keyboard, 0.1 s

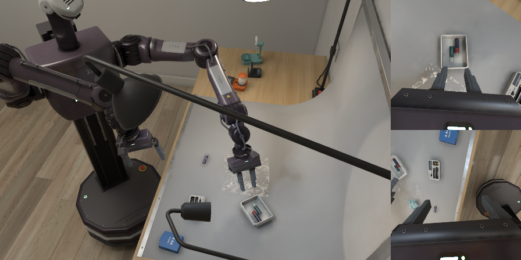R -209 894 721, 25 97 -3, -97 24 -3, 110. L 154 1044 704, 16 85 -49, -94 -1 -33, 36. Camera 1131, -3 72 69, 100 4 0

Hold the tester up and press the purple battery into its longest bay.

R> d10 f11 s3 i2 e6 l3 L> a14 f1 w18 k1 e4
